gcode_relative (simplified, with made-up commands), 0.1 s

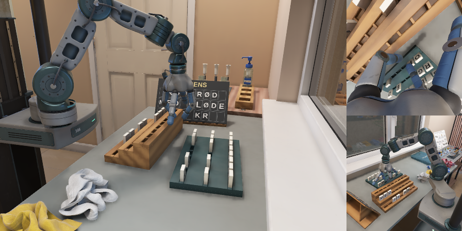R 528 110 123, 4 0 -100, 100 -2 4, 18, tips 0 -18 157, 124 0 138, 0 19 158, -124 0 138. Base. Camera 718 -806 449, -21 92 -33, 97 23 1

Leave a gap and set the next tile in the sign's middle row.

G91 G1 X24.1 Y-10.9 Z-5.9 A0.1 B0.1 C0.7 S18.4
